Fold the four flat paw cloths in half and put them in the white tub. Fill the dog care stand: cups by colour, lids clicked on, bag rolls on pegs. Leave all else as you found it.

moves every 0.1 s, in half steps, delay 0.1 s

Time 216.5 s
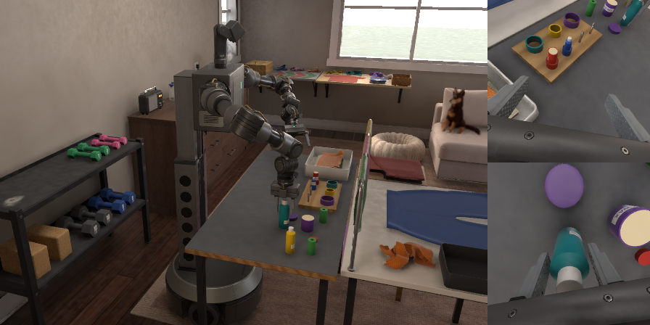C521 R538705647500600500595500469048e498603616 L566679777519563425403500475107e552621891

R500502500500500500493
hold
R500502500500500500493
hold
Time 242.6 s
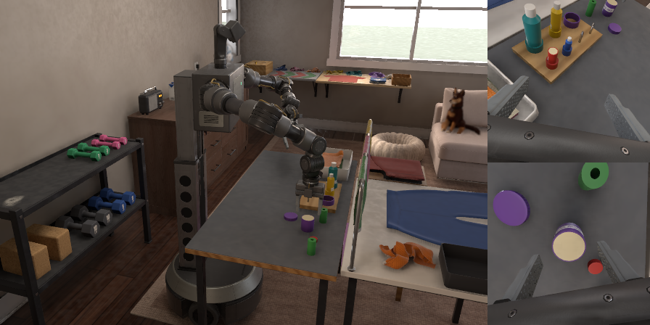C521 R563702642500600500595500469077e515599626 L566679777519563425403500475107e552622892

R500520500500500500496
R500530500
R501536502500500500494
R501536502
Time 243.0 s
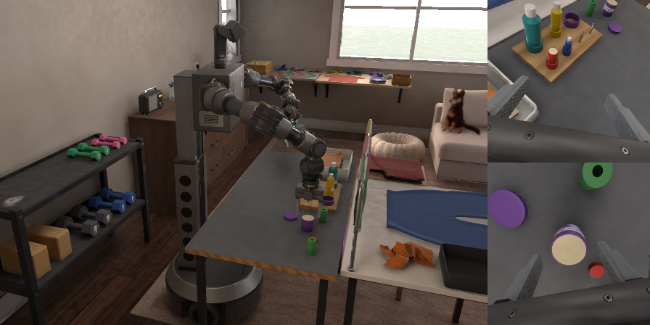C521 R563706642500600500595501469072e516601626 L566679777519563425403500475107e552622892

R500532500
R500528500499500498500
R500524500499500498496
R500518500
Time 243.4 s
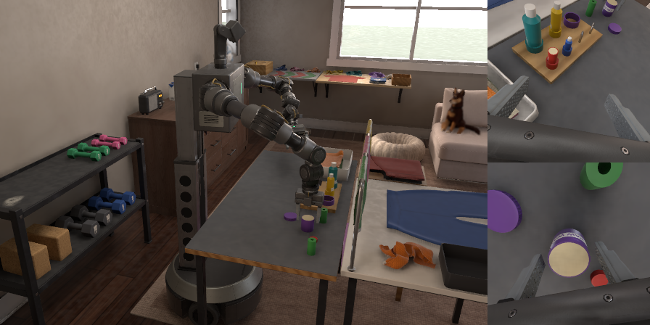C521 R563712642500600500595500469067e517605627 L566679777519563425403500475107e552622892

R500512500
R500508500
hold
hold
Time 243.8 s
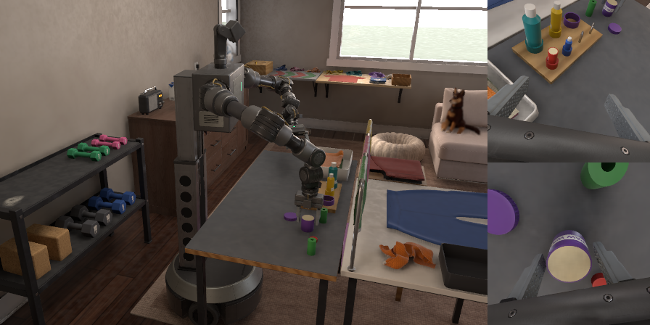C521 R563714642500600500595500469067e517607628 L566679777519563425403500475107e552622892

hold
R500502500500500500494
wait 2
R500502500500500500494
hold
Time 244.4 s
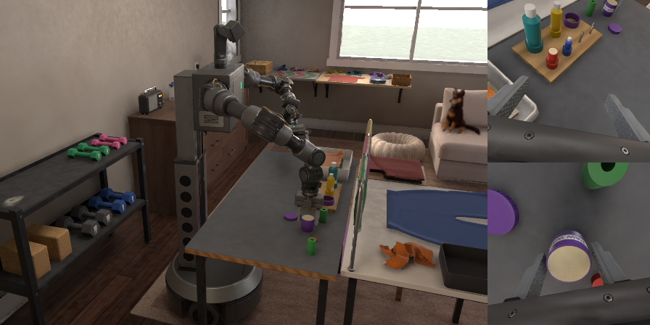C521 R563714642500600500595500469061e517607628 L566679777519563425403500475107e552622892

R500502500500500500494
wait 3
R500502500500500500494
hold
hold
R500490500
